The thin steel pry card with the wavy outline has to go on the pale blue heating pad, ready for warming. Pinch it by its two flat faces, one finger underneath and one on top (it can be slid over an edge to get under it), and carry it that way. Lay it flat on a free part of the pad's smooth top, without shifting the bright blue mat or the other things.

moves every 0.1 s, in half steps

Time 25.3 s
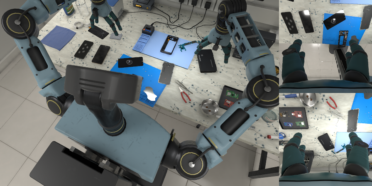C562 R572662384500600500410500543112t519434631i519566631m481566631r481434631e580620308 L452651421500600500590500457112t519566631i519434631m481434631r481566631e397601366

R500500498t500501500i500499500m500499500r500501500 L500498498
R495502497500494500500t500512500i500488500m500488500r500512500
R486508495500484500500
R476514494500472498500t500511499i500489499m500489499r500511499
R467520494500462498500t500511499i500490499m500490499r500510499
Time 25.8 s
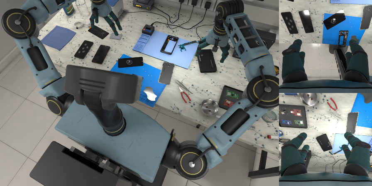C562 R570664384501600500406501535089t519448631i519553631m481553631r481447631e580620308 L452650421500600500590500456112t519566631i519434631m481434631r481566631e397601366

R463522493498456499500t500501500i500499500m500499500r500501500
R461524491498452499500t500512501i500482501m500482501r500518501
R459524492498450499500t500504500i500495500m500495500r500505500
R457526492500450498500t500514499i500479499m500479499r500521499
R457526492500450498500t500502499i500497499m500497499r500503499
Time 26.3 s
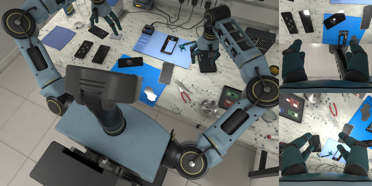C562 R562669382502600499400503501059t519461631i519537632m481537632r481463632e581622309 L452650421500600500590500456112t519566631i519434631m481434631r481566631e397601366

R459526492498450499500t500496500i500505499m500505499r500495499
R459524492498450499500i500510500m500510500r500490500
R459526492498450499500
R459526492500450498500
R459526492500450498500
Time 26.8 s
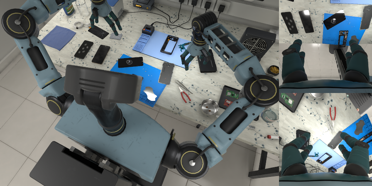C562 R553674381505600499406504467073t519455631i519545631m481545631r481455631e580623311 L451650421500600500590500456112t519566631i519434631m481434631r481566631e397601366

R459524492500450498500
R459524492497450497500
R459526492497450497500
R459526492498450499500
R459526492498450499500
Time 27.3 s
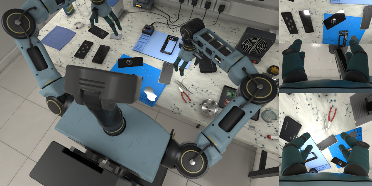C562 R545679380507600499423505436074t519455631i519545631m481545631r481455631e579625313 L451650421500600500590500456112t519566631i519434631m481434631r481566631e397601366

R459526492498450499500
R458526490498450499500
R458526490500450498500
R459524492500450498500e489504513
R459526492500450498500
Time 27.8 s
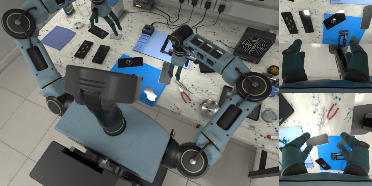C562 R537685379509600501451505413074t519455631i519545631m481545631r481455631e577627316 L451650421500600500590500456112t519566631i519434631m481434631r481566631e397601366

R459526492498450499500
R459526492498450499500
R459526492498450499500
R459526492500450498500
R461526491500450498500
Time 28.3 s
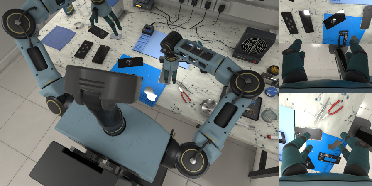C562 R528690377510600502484504401074t519455631i519545631m481545631r481455631e574629319 L451650421500600500590500456112t519566631i519434631m481434631r481566631e397601366

R461526491500450498500
R459528492498450499500
R459528492498450499500
R459530492498450499500
R461530491500450498500
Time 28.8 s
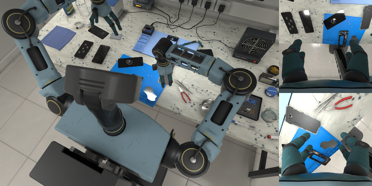C562 R520696376510599504519502402074t519455631i519545631m481545631r481455631e571631322 L451650421500600500590500456112t519566631i519434631m481434631r481566631e397601366

R458530490500450498500
R460530489500450498500
R461532491498450499500
R461536491498452499500
R459540492500452498500
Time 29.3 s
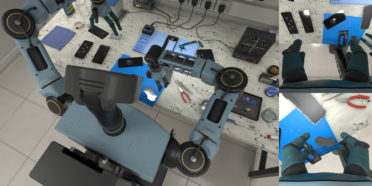C562 R512703375510599506552500415074t519455631i519545631m481545631r481455631e567635326 L451650421500600500590500456112t519566631i519434631m481434631r481566631e397601366

R459542492500450498500
R465552492500456498500
R474564494500466498500
R484570494500480500500
R493566496
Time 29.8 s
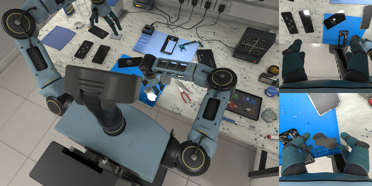C562 R506715374509599508572499430074t519455631i519545631m481545631r481455631e563640329 L451650421500600500590500456112t519566631i519434631m481434631r481566631e397601366

R497548497
R500528498
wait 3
R501498498
hold
hold
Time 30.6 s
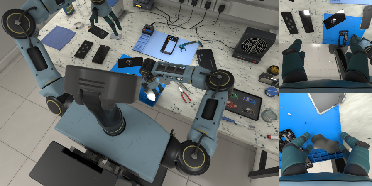C562 R505720374509599508572499431074t519455631i519545631m481545631r481455631e562643330 L451650421500600500590500456112t519566631i519434631m481434631r481566631e397601366

R503496495
hold
hold
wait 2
R499502496
R499506494
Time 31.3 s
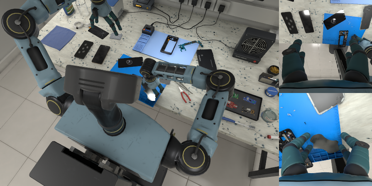C562 R506720373509599508572499431074t519455631i519545631m481545631r481455631e563643330 L451650421500600500590500456112t519566631i519434631m481434631r481566631e397601366

R498508492e493496504
R499510494e495502503
R499510496e495504503
R500512498e495508503
R501510498 L501500496
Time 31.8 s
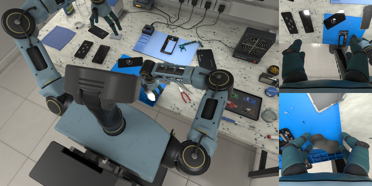C562 R505722373509599508572499431074t519455631i519545631m481545631r481455631e562643330 L451650421500600500590500456112t519566631i519434631m481434631r481566631e397600366

R501508498
R501508498
R501508498
R501498498
R501498498
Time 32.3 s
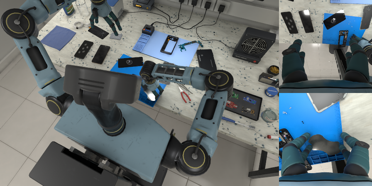C562 R505723373508599508572500431074t519455631i519545631m481545631r481455631e562644330 L451650420500600500590500456112t519566631i519434631m481434631r481566631e397600366

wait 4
Rt500503500i500497500m500497500r500503500
Ri500499500m500499500r500501500
Rt500504500i500495500m500494500r500506500
Rt500503500i500494500m500494500r500506500
Rt500503500m500494500r500506500
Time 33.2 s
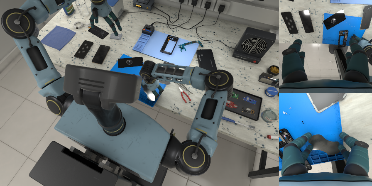C562 R505723373509599508572499431066t519459631i519541631m481542631r481458631e562644330 L451651421500600500590500456112t519566631i519434631m481434631r481566631e397600366

Rt500504500i500495500m500494500r500506500
Rt500504500i500495500m500494500r500505500
Rt500504500m500494500r500506500
Rt500504500i500495500m500494500r500506500
hold
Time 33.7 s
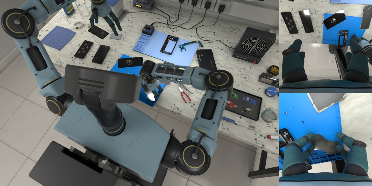C562 R505723373509599508572500431054t519465631i519534631m481538631r481462631e562644330 L451651421500600500590500456112t519566631i519434631m481434631r481566631e397600366

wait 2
Ri500502500m500496500r500504500
Rr500505500
Rm500495500
R501502498m500494500r500506500
Rm500493500r500507500
hold
Rm500492499r500508499
Rm500491499r500509499
Rr500510499
Rm500490499
Rr500511499
Rm500489499r500512499
R499498494r500513499
R498494492501502498500m500488499
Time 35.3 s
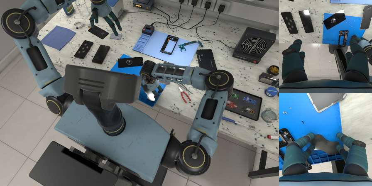C562 R505723373509599508572500431052t519466631i519534631m481537631r481462631e562644330 L451651421500600500590500456112t519566631i519434631m481434631r481566631e397600366

R495490487503504497500r500514499
R491486482505508497500m500487498r500515498
R487486472507514494500m500486498
R483488465506518492500m500485498r500515498
R480494460508522490500
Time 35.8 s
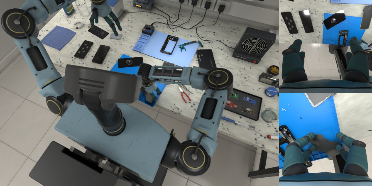C562 R503721368513598511566500425052t519466631i519534631m481537631r481463631e561642330 L451651421500600500590500456112t519566631i519434631m481434631r481566631e397600366

R479496458508524490500m500484498r500516498
R480500462508520490500
R483502467506516492500m500483497r500517497
R487502472503510495500
R491502482m500482497
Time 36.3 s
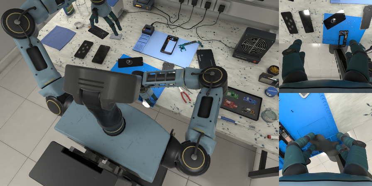C562 R500721362520597514557500418052t519466631i519534631m481537631r481463631e557641332 L451651421500600500590500456112t519566631i519434631m481434631r481566631e397600366

Rr500518497
R499500494m500481497
Rr500519497
Rm500480497
Rm500479496r500520496
Rt500495500i500504500m500483497r500516497
Rt500492500i500508500m500488498r500512498
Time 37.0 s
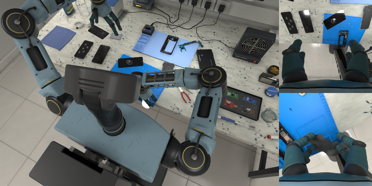C562 R499721361520597513556500417054t519465631i519535631m481537631r481463631e557641333 L451651421500600500590500456112t519566631i519434631m481434631r481566631e397600366

R501500498r500511498
Rm500490499r500510499
Rm500491499r500509499
Rm500492499r500508499
Rm500493499r500507499
